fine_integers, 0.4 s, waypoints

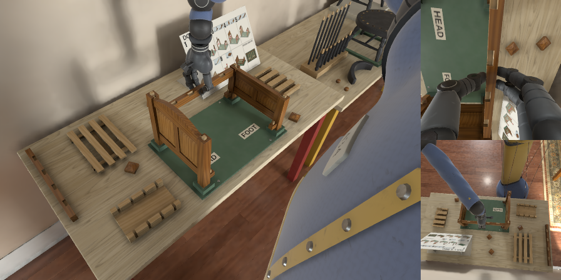R 606 -625 951, 5 -3 -100, 93 -37 6, 14, tips 0 -19 176, 15 18 178, -15 18 178. Base. Camera 206 165 1694, 26 -59 -77, -91 -42 2
60564,-62451,95067,25572,17359,432,1385,0,-1855,17617,1517,1791,17778,-1517,1768,17805,0,0,0

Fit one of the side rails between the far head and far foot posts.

60583,-62577,88922,25554,17348,484,48,0,342,16588,1517,12,17083,-1517,-69,17062,1,8,0
